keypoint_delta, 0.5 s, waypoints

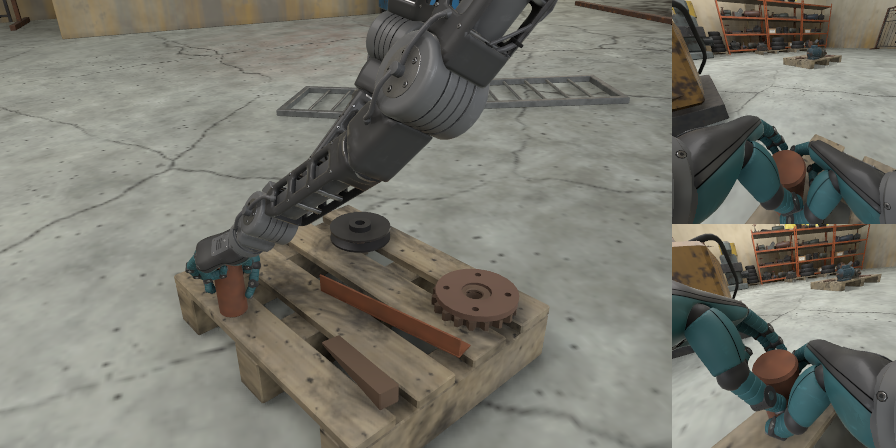R -230 609 873, -18 76 -62, -96 -1 27, 65, tips 15 7 124, 24 87 126, 6 87 125, -10 40 66. L -232 562 869, -3 86 51, 100 0 6, 65, tips 15 -7 125, 24 -87 126, 6 -87 125, -10 -40 66. Base. Camera 780, -2 48 88, 100 4 0

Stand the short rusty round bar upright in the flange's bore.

R501499500470500508530500492t500509500i500482500m500486500r500499499 L498499500467500498532501502t500493500i500518500m500518500r500500499 B500500500
